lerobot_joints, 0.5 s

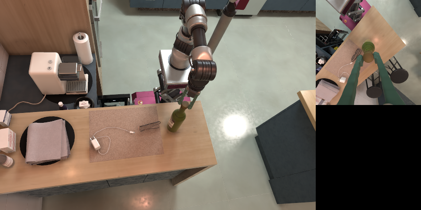R joints -51 20 34 76 -12 86 -152, 179 482 1353, 0 1 -100, -83 56 1, 33. Torso joints 313. Camera 504 901 2219, -20 -43 -88, -98 15 14
{"j1.pos": -50.9, "j2.pos": 20.1, "j3.pos": 34.0, "j4.pos": 76.3, "j5.pos": -11.8, "j6.pos": 86.3, "j7.pos": -151.9, "grip.pos": 34, "t1.pos": 313.2}

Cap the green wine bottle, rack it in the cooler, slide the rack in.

{"j1.pos": -56.7, "j2.pos": 18.9, "j3.pos": 25.0, "j4.pos": 76.8, "j5.pos": -8.4, "j6.pos": 85.2, "j7.pos": -114.8, "grip.pos": 0, "t1.pos": 312.9}
